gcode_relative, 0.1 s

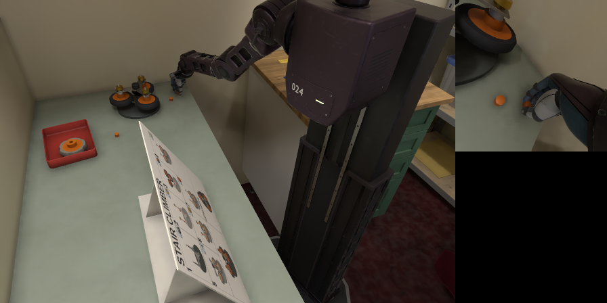R 31 -732 14, 0 1 -100, -3 -100 -1, 8, tips 13 28 104, 20 48 105, 5 49 105, -8 34 54, -18 33 49. Base. Camera 629 372 746, -47 -60 -65, -80 61 2

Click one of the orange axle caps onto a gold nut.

G91 G1 X0.6 Y0.3 Z5.4 A0.0 B0.0 C0.5 S0.0
M100 (index) -0.5 -0.9 0.0
M100 (ring) 0.0 0.0 -1.0
M100 (little) -0.1 -0.5 -1.0
